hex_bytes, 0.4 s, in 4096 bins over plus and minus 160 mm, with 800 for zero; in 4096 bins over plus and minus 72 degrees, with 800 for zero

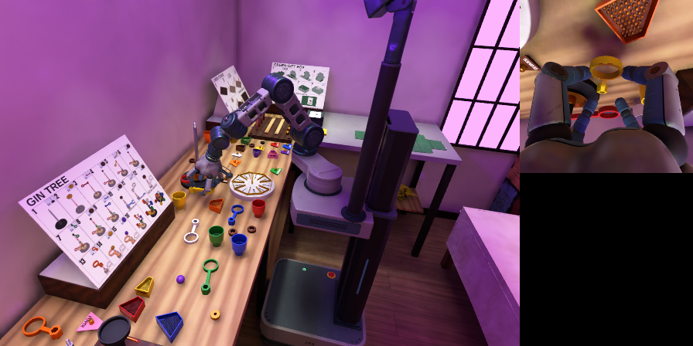R -217 729 1108, -33 93 17, -91 -26 -32, 65, tips 0 -46 157, 47 0 157, 0 37 156, -37 0 156. Base. Camera 802, 2 51 86, 100 -4 0

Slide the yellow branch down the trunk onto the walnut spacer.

7958396668008008009368007E080582B8008078008197FE7D7800808800800800
